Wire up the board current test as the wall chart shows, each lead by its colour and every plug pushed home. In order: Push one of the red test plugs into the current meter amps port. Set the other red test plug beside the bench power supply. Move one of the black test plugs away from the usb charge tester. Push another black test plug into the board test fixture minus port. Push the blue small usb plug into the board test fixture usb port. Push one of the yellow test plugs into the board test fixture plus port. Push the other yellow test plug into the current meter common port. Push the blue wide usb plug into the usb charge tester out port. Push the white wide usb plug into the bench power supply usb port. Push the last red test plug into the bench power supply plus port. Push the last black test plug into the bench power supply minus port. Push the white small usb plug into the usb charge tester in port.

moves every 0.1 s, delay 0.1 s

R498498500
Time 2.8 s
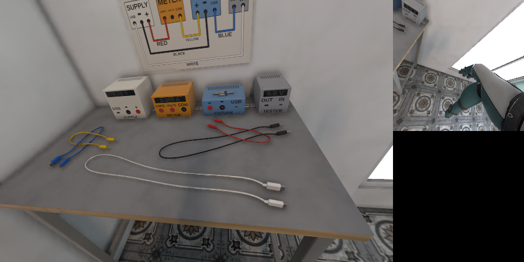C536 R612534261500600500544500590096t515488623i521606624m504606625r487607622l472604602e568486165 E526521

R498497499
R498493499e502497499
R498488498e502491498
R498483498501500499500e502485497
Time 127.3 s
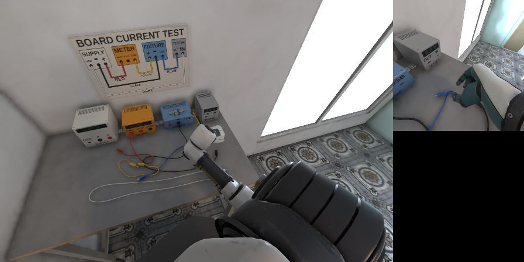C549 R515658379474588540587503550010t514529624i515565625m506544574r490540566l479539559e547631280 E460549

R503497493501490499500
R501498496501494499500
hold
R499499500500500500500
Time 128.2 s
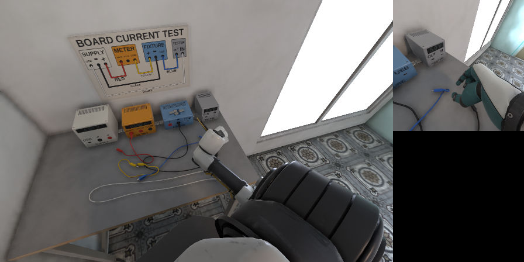C549 R516657376470588537578500563010t514529624i515565625m506544574r490540566l479539559e556629277 E460549

R492504508500490500500
R488506512500485500500
R486507515500483500500
R486508515500483500500
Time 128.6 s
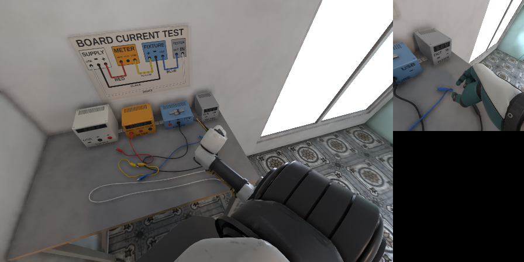C549 R513659379466588533570500572010t514529624i515565625m506544574r490540566l479539559e558628279 E460549

R487507514501484500500
R490505510501488500500
R493504506500492500500
R495505503500495500500
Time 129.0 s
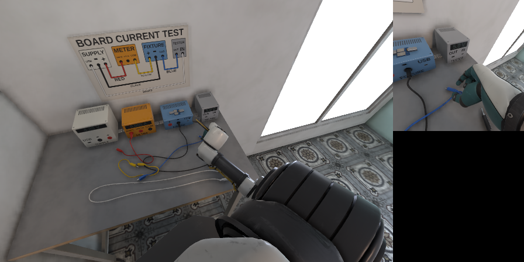C549 R508663384459588525552500585010t514529624i515565625m506544574r490540566l479539559e558627282 E460549

R497508502500497500500
R498510500
R499509499
R499505499
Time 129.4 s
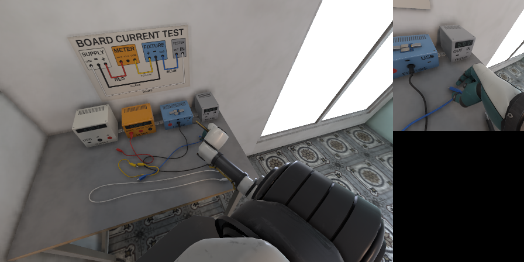C549 R507666385458588523548500588010t514529624i515565625m506544574r490540566l479539559e557627283 E460549

hold
hold
Rt501500501
hold
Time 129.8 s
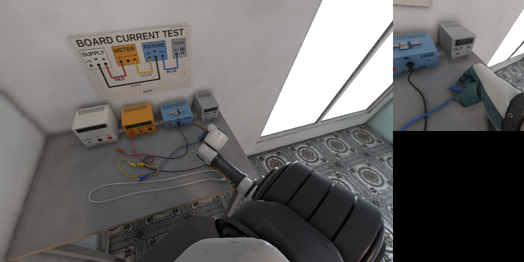C549 R507667385458588523548500588010t515529624i515565625m506544574r490540566l479539559e557627283 E460549

Rt501502500i500498500
Rt500505500i500496500
Rt500505500
R499500500i500496500
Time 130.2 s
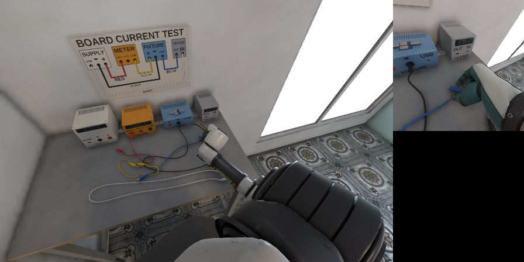C549 R507667385458588523548500588009t515530624i515563625m506544574r490540566l479539559e557627283 E460549

Rt499506499i500496500
Rt499506499i500496500
Rt499506499i500496500
Rt499503500i500499500
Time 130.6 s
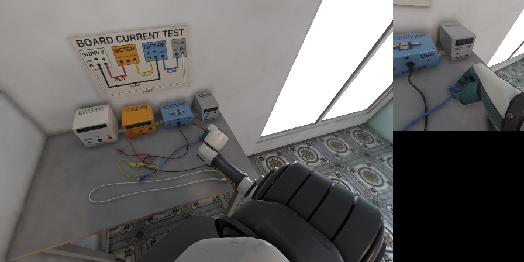C549 R507667385458588523548500588003t516534625i516559625m506544574r490540566l479539559e557627283 E460549

Rt500506498i501494498
Rt500512496i502489496m500500497r500500497l500501498
Rt501516494i503485494l501500497
Ri502486495m500500497r500500497l501500497
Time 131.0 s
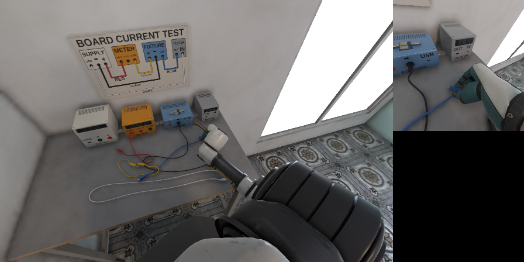C549 R507667385458588523548500588000t516536624i516557625m506544574r490540565l479539559e557627283 E460549

Rm500500497r500500497l501501498
R499497499m500500497r500500497l501500498
R499493499m500500497r500500497l500500498
R498483500498501500500t500513496m500500497r500500497l500500498
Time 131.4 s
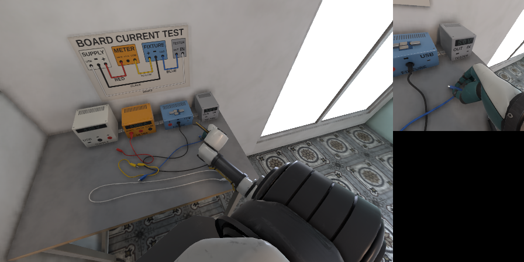C549 R507667385458588523548500588000t517538624i516557625m506544569r490540561l479540555e557627283 E460549

R498474501495503500500
R495477503487508502500m500500497r500501497l500501498
R493487505479514503500
R491495506475516505500m500500497
